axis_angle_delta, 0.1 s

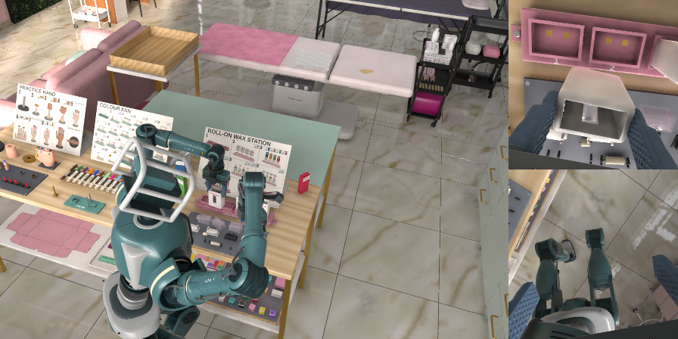R 311 -166 390, 0 0 -100, 0 -100 0, 110. L 389 317 134, -1 0 -100, 63 -78 0, 63. Base. Camera -165 -1052 1466, 37 68 -63, 89 -45 4

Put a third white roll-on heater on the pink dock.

right position: 0.0 0.0 0.0
left position: 4.0 0.9 -0.7; rotation: 0.02 -0.11 0.99 4.7; gripper: 5.4
base: 0.0 0.0 0.0
